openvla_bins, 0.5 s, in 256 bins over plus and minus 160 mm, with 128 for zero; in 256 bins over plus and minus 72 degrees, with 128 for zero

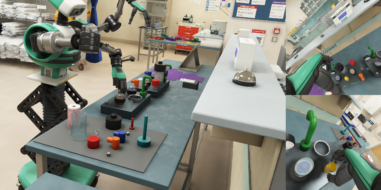R -126 -24 1542, -8 94 32, 35 33 -88, 40, tips 15 20 124, 24 75 125, 6 75 125, -10 41 59, -22 40 53. L -26 -454 1700, -8 94 33, -97 -15 18, 96, tips 15 12 123, 21 -106 124, 4 -106 125, -13 -107 122, -28 -104 102. Base. Camera 575, 8 -94 -33

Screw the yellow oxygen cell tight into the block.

128 128 128 133 74 110 110 128 128 128 128 128 128 129 127 128 128 128 132 128 128 131 128 128 128 128 128 128 255 128 128 128 128 128 128 128 128 128 128 128 128 128 128 128 128 128 128
